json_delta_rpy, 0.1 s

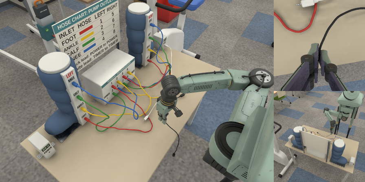R 511 -132 91, 0 0 -100, -22 -97 0, 2. Base. Camera 323 381 913, 37 -54 -76, -81 -58 2

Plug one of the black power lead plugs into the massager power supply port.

{"arm": {"position": {"x": 0.1, "y": 0.6, "z": 0.1}, "grip": 0.00}}
